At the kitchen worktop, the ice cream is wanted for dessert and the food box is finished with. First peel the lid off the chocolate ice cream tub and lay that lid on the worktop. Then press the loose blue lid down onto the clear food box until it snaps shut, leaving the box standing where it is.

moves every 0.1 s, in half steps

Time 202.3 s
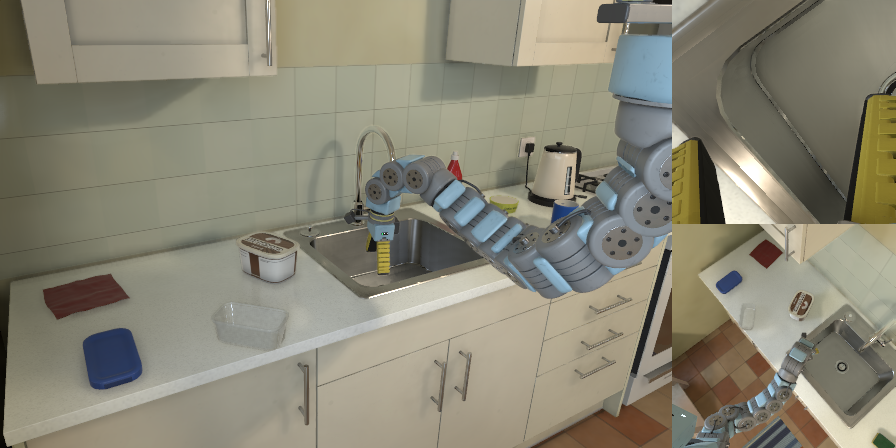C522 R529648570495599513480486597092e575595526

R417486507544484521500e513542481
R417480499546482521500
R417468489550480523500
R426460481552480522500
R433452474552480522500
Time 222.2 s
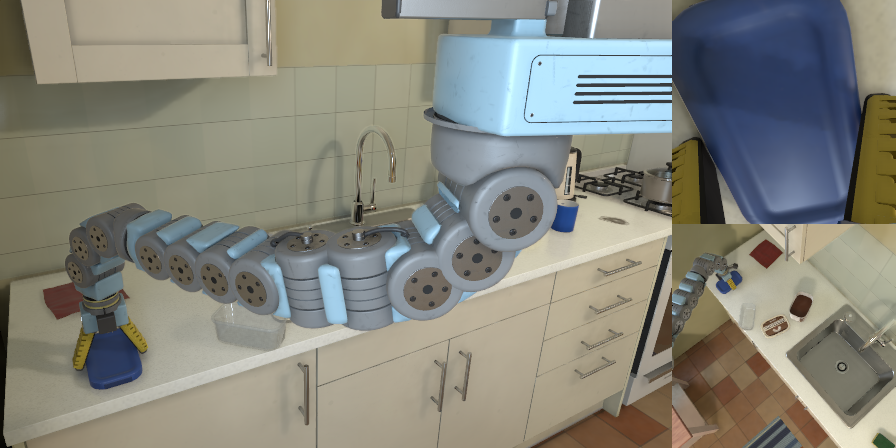C522 R387659474497600505587500548092e436580441

R498504501
hold
hold
hold
R500500500500500500491
hold
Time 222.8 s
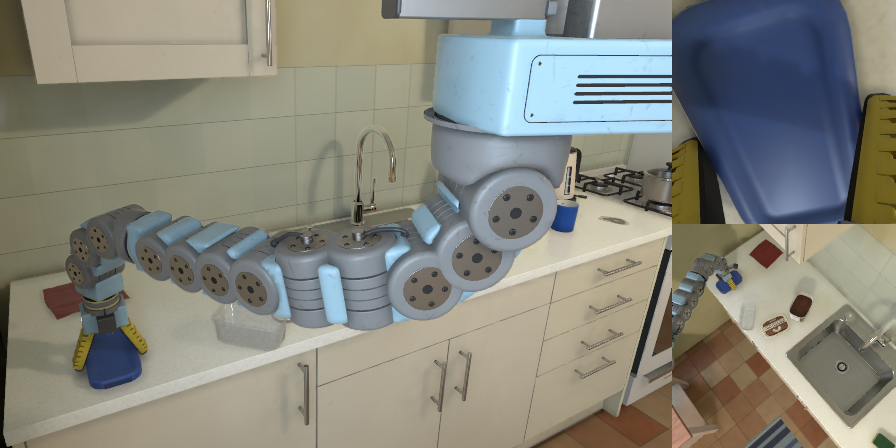C522 R387659474497600505587500548092e436581441

hold
hold
hold
hold
R500484500499500498500
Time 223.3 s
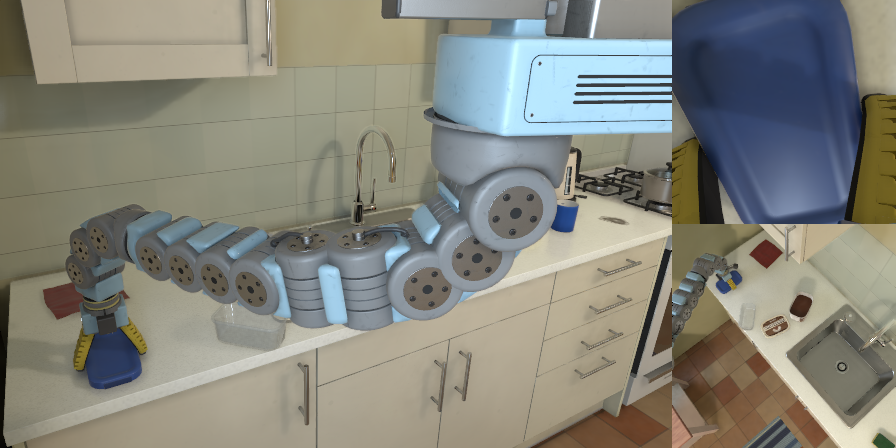C522 R387659474497600505587500548091e436581441

R500464500
R498450501496498498500
R502444499495498496500
R501438502495500496500
R500440500495500496500
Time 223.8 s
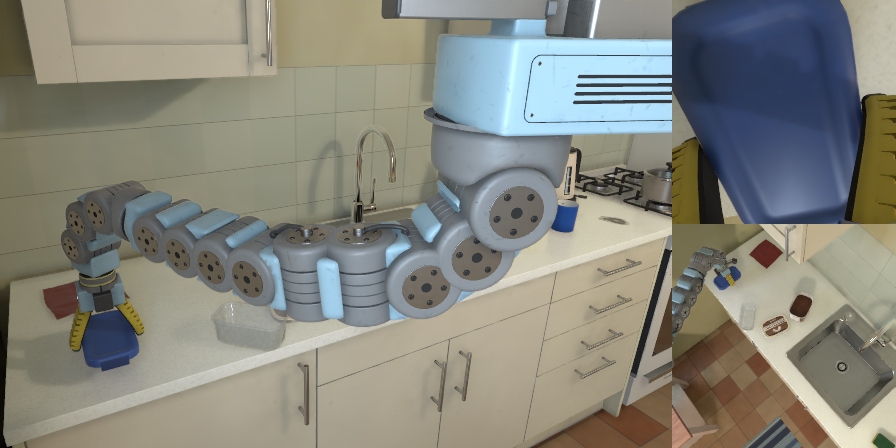C522 R387646474498600503587500549091e435572442

R501450502495500496500e491440511
R503464500
R500476500
R502494499499500498500e495474503
hold
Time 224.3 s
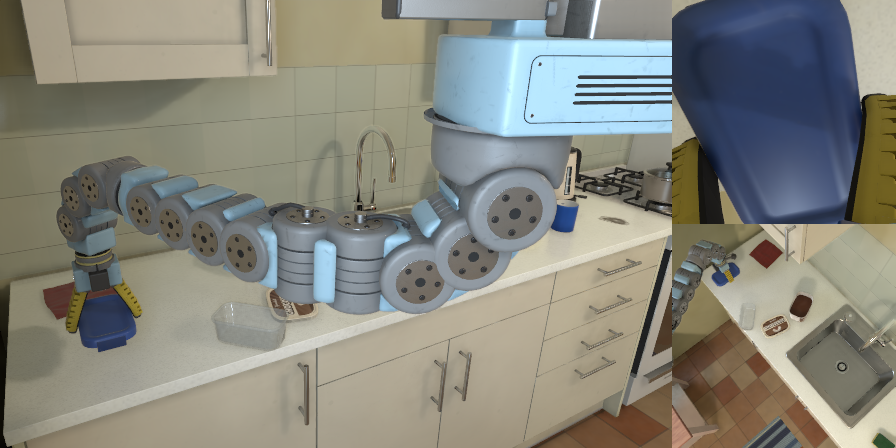C522 R387637475500600500587500549091e434562444

hold
B499500500
B494498502
B485494505
B475491508
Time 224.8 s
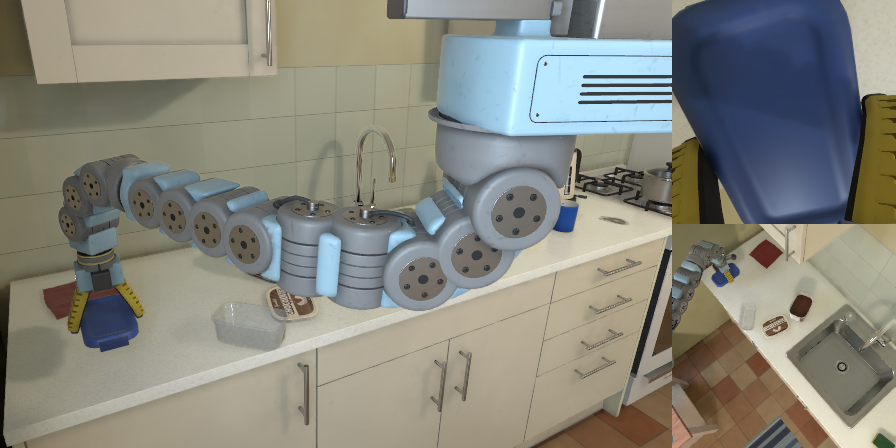C522 R388637474500600500587500550091e436561444

B465488511
B456484514
B449482517
B443482519
B440482519
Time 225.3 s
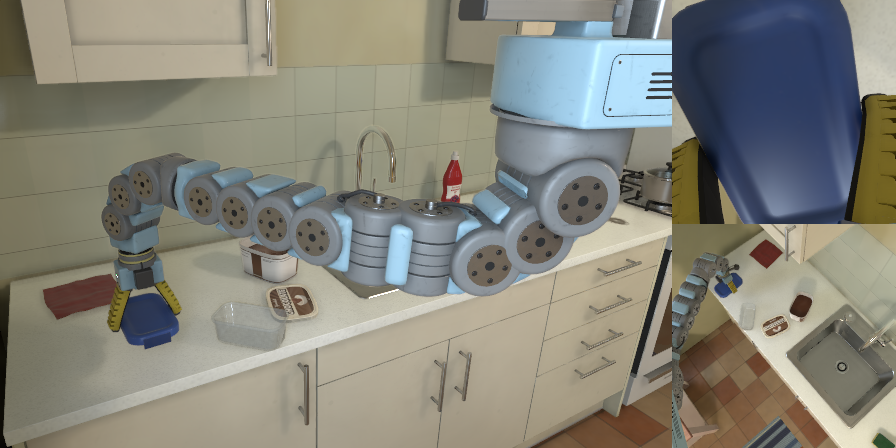C522 R409637477500600500584500555091e458561449

B439482519
B439483520
B441484519
B445486518
B451489516
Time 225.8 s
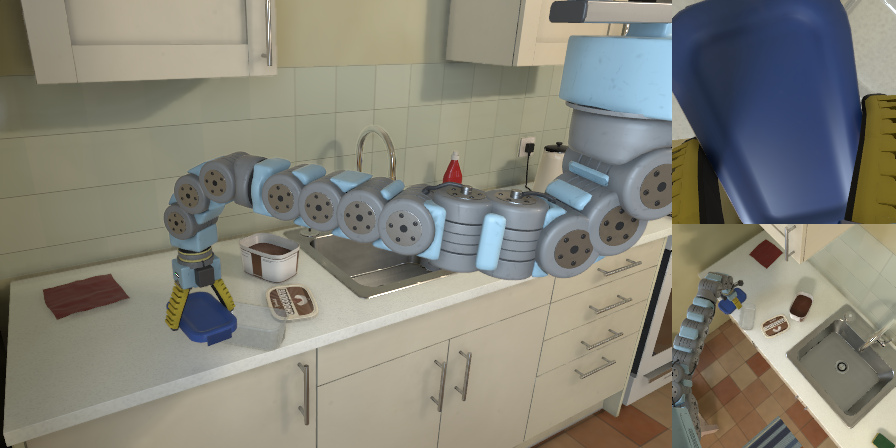C522 R436637480500600500579500561091e486561455

B459491513
B468493510
B477496507
B488498504
hold
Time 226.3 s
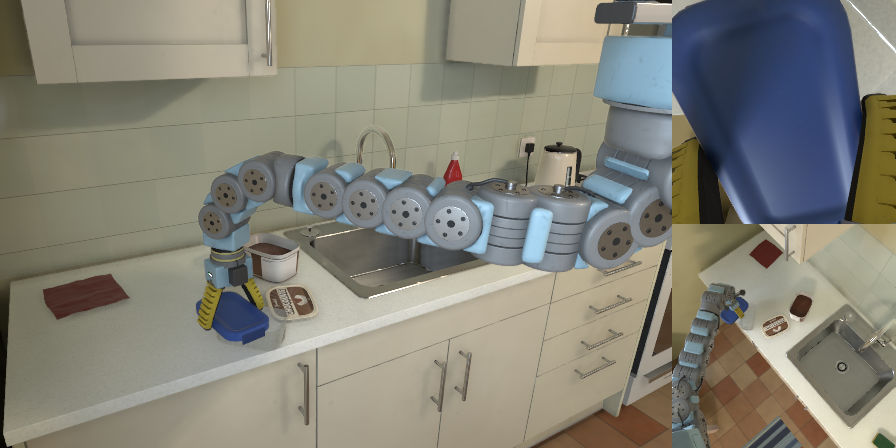C522 R449637480500600500577500564091e500561458

hold
hold
hold
hold
hold
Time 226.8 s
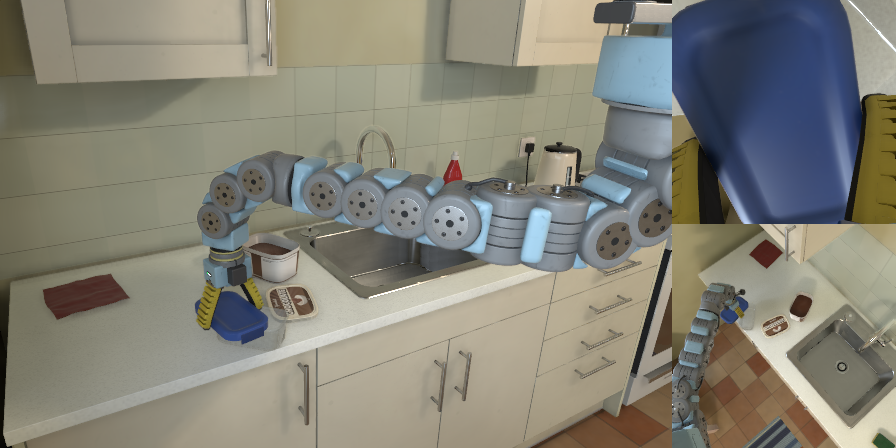C522 R448637480500600500577500564091e500561458

R503500505502494499500
R506502513503486501500
R511502519504476500500
R514502525509470500500
R514502526509468500500
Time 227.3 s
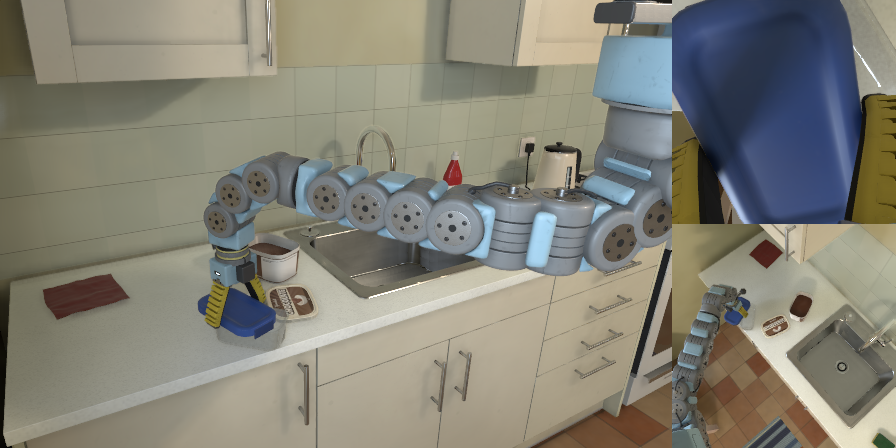C522 R450637484499600504565498576091e502562457

R515504528509466500500
R515504528509466500500
R517504527508466498500
R517504527508466498500
R514504525509470500500
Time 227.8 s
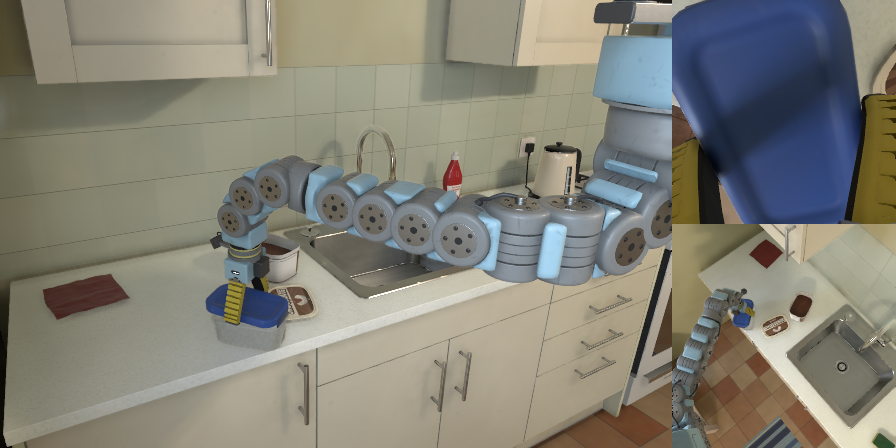C522 R455638492497599510537491592091e506565457

R510508517507478501500
R504514509504486500500
R503522505
R501526502
R501516502
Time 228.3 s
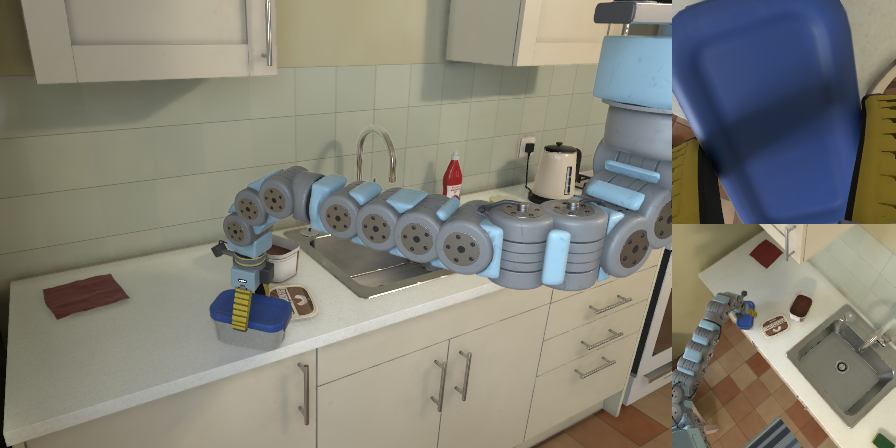C522 R456643495496599513526488596091e507569457

hold
R500500500
hold
R500502500
R498504501
R497504504
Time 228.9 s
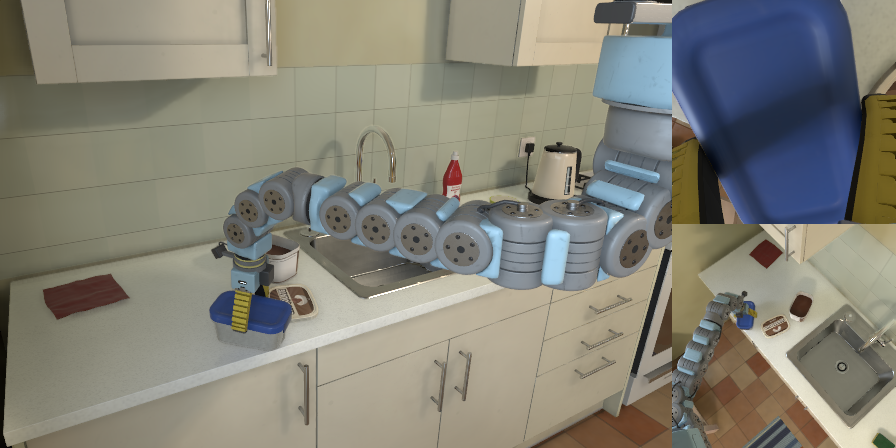C522 R456644495495599514526488596090e507570457

R498502505
R498502505
R497502504499500498500
R498502505
R498502505
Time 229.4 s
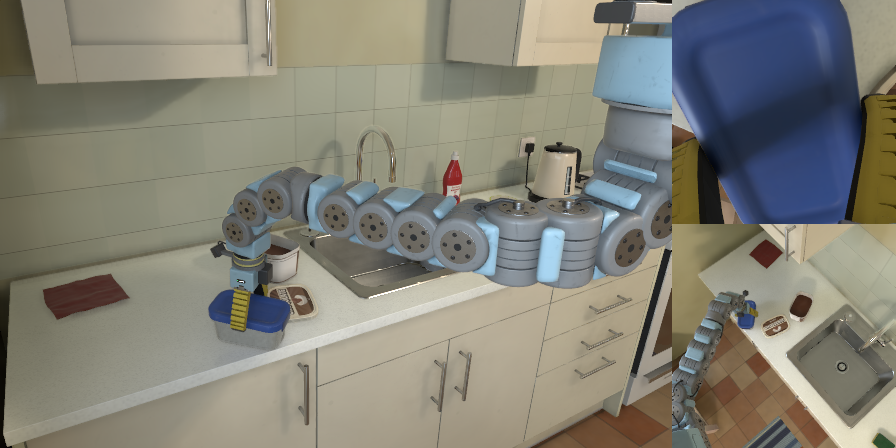C522 R455644497496599513526488596090e507570459

R498502505
R496500506
R496500506
R495502504
hold
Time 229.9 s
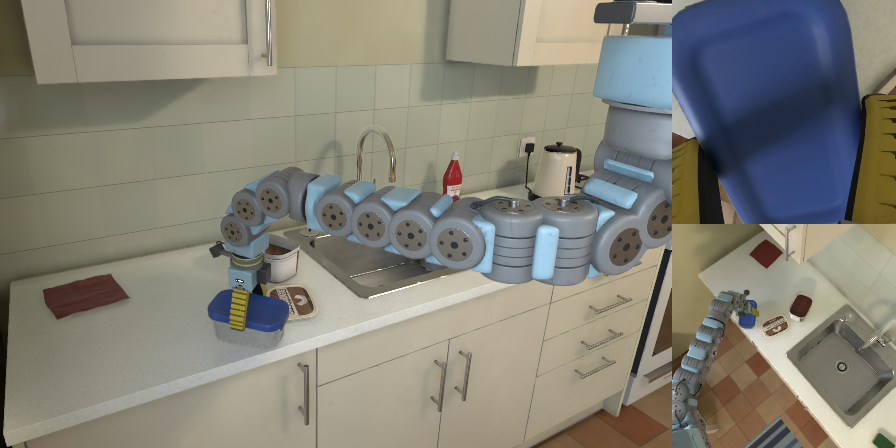C522 R454645498496599513526488596091e505570460

R499502503497500499500
R499504503496500500500
R497504504493500499500
R498504501493500499500
R496504502491500500500
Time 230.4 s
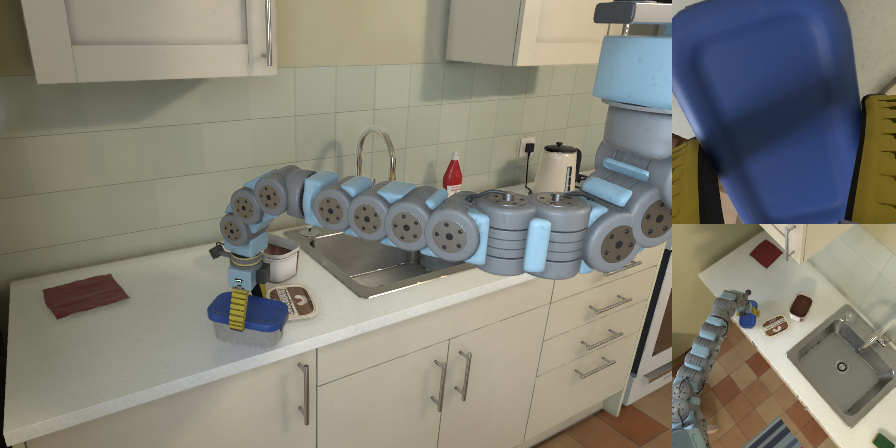C522 R454646498497600508526493596091e504569464

R500504500490500498500
R499502503490500498500
R500504500493500499500
R501504497493500499500
R501504497495500498500
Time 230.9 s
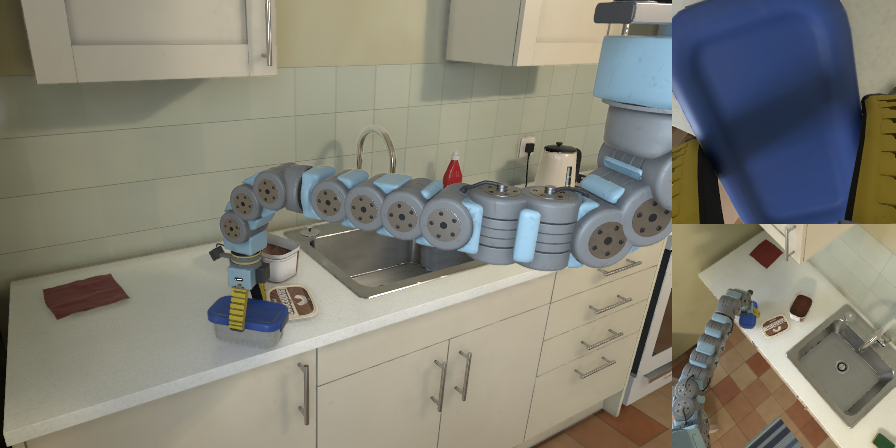C522 R454647498499600501526499597090e503568470

hold
R501502497
R501502497498500501500
hold
hold
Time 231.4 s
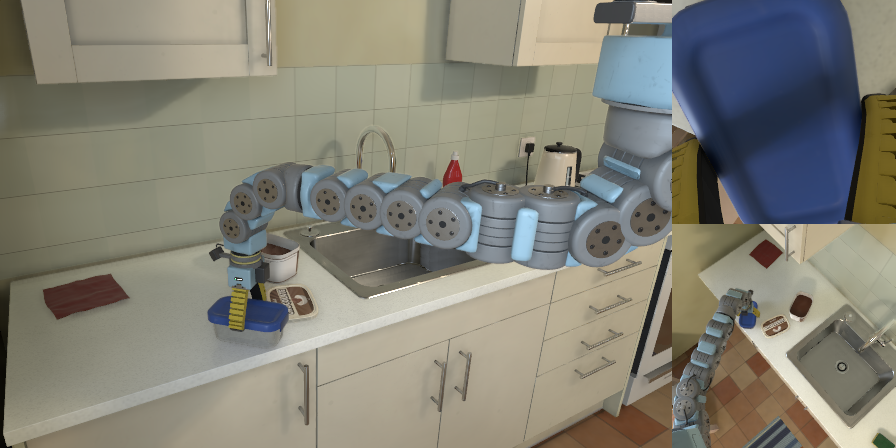C522 R454647498499600500526500597090e503568471

R500498500500500500510
R500496500
hold
hold
hold
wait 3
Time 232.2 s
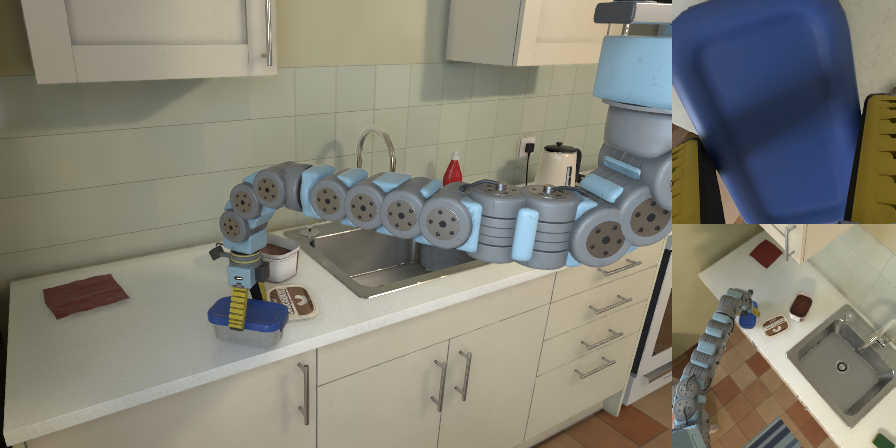C522 R454647498499600500526500597092e503567471

R498498501499500494500
R500500500498500490500
R499500503496500491500
R497500499497500493500
R503498501497500495500e503510534
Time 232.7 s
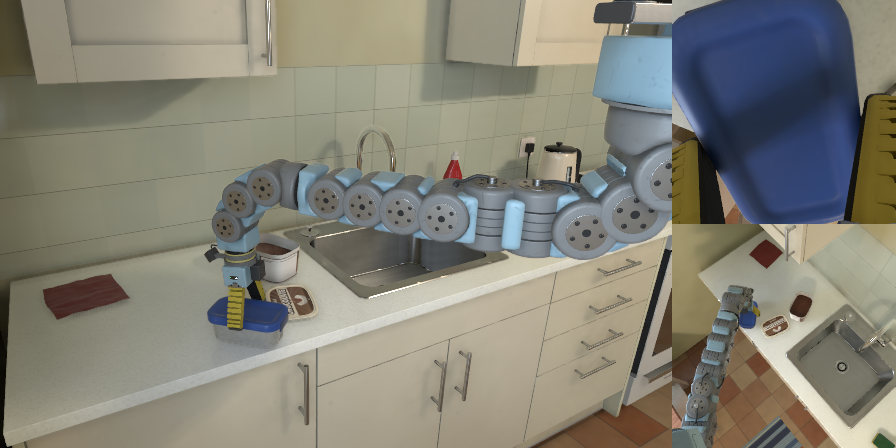C522 R454647498507600499526500597092e501569478

R507498497498500496500e505510524
Re501504513
R501502502e498500505
Re497500503
Re496500502
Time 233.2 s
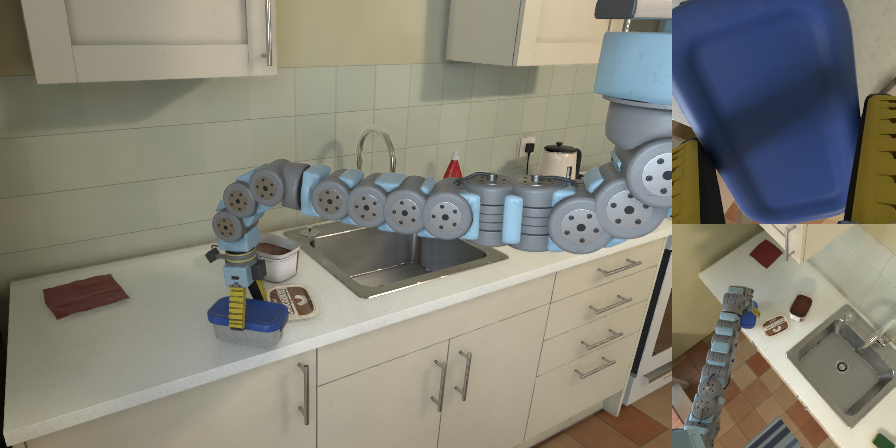C522 R455647498508600498526500597092e502570481

Re496500502
Re496500502
hold
R498502505504500503500e511522508
R500502504503500507500e528546518
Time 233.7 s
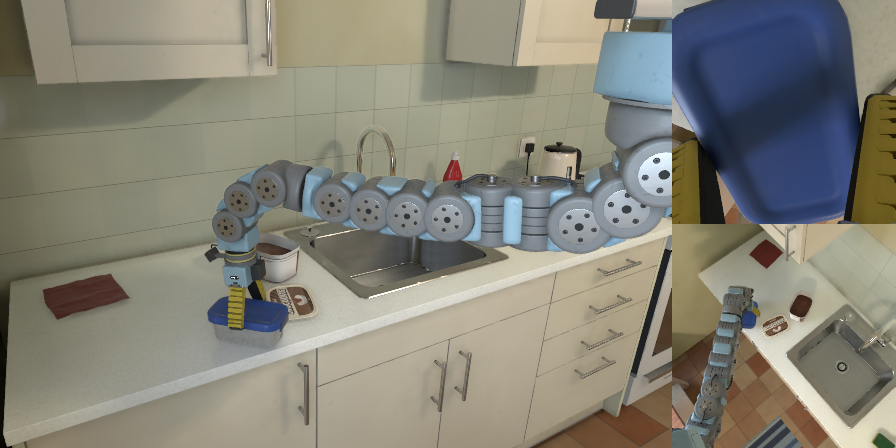C522 R454647499506600500526499597092e503572481

R504502498500500509500e535548513
R500500496501500511500e530540504
R498498496501500513500
R501500502503500516500e536544492
R500504500505500520500e543546482
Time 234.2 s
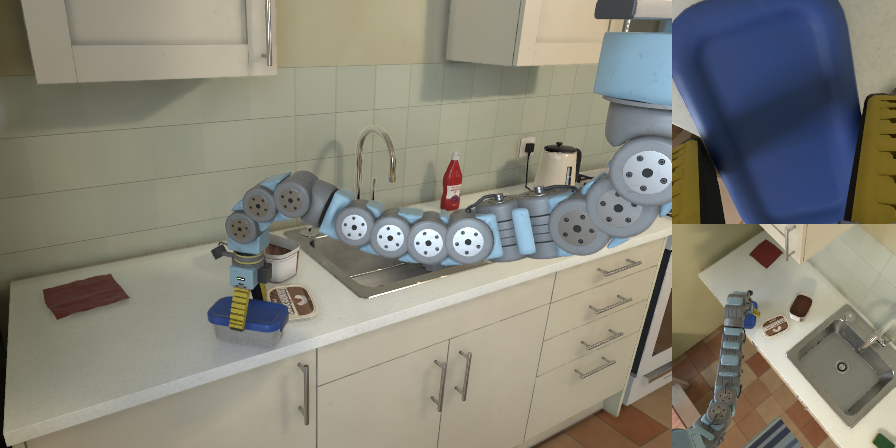C522 R454647498493600502526500597092e512585482

R498498501503500516500
hold
hold
hold
hold
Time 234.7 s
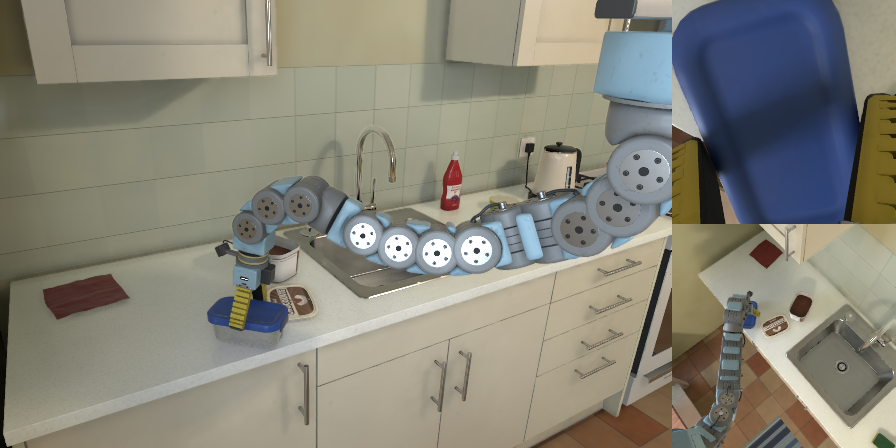C522 R454646498488599503526500597092e515589479

hold
R500502500498500490500
R502502499495500480500e465444529
R500496504496500482500
R502498499497500488500e474458514
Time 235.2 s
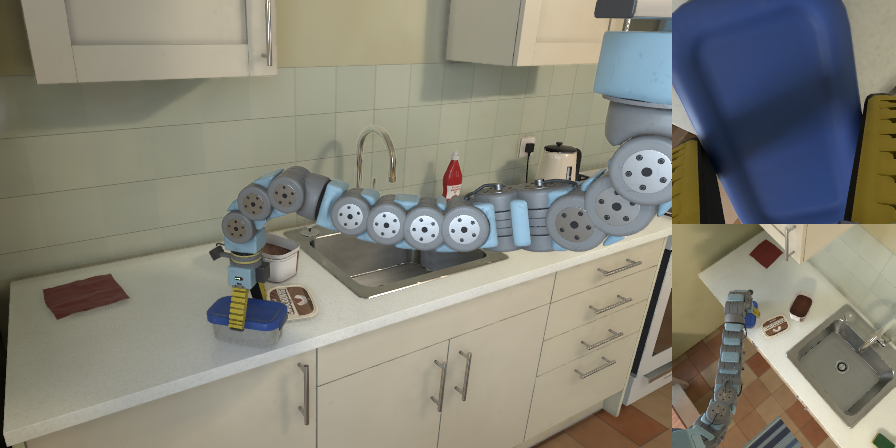C522 R454647498500600500526500597092e510580484

R503498501498500490500e478464504
R500500504499500489500e469458495
R496498506500500491500e465456487
R502494495497500493500
R503494492
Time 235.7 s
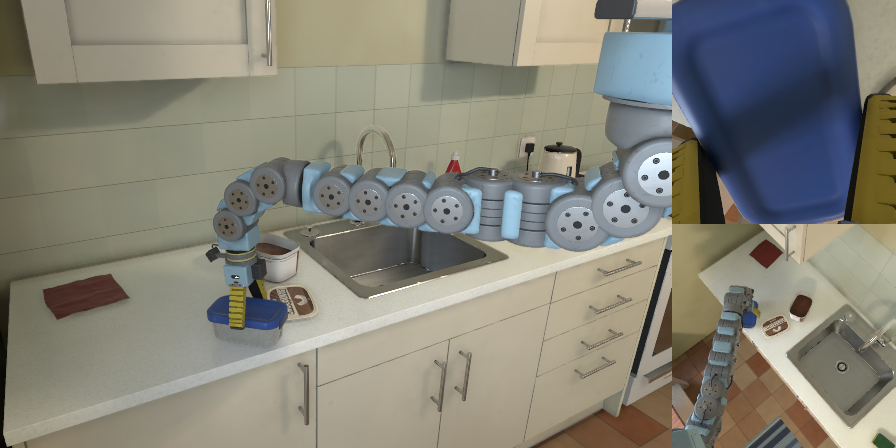C522 R454646498508600497526500597092e502569482

R500498496499500498500
hold
hold
hold
hold
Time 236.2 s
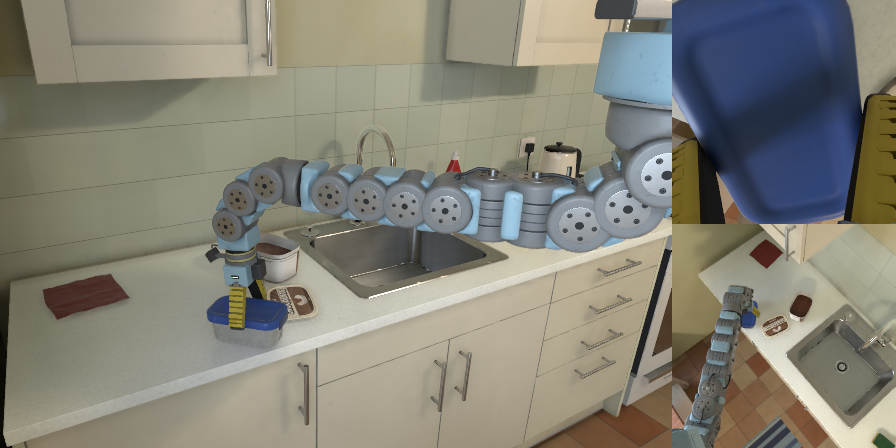C522 R455646498508600497526500597092e502568481

R492498497500500504500e504484514
R491498500502500508500e512472525
R500498504502500510500e524470528
R505502502502500508500e523480527
R504502503502500508500
